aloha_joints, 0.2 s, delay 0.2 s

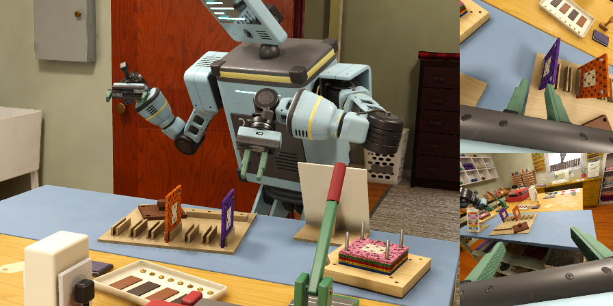R joints -5 33 81 123 -54 87 -41, 257 -479 260, 77 61 -17, 63 -78 1, 110. L joints 100 49 -74 125 -134 100 94, 527 242 159, 61 21 -76, 42 -90 9, 30. Torso joints 437. Base. Camera 1864 1159 548, -79 -58 -20, -60 80 2
[1.744, 0.847, -1.284, 2.178, -2.347, 1.748, 1.638, 0.27, -0.083, 0.578, 1.419, 2.150, -0.947, 1.523, -0.713, 1.00, 0.437, 0.000, 0.000, 0.000]

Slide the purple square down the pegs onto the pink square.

[1.819, 0.677, -1.543, 2.109, -2.451, 1.782, 1.773, 0.27, -0.083, 0.578, 1.421, 2.151, -0.945, 1.522, -0.711, 1.00, 0.437, 0.000, 0.000, 0.000]
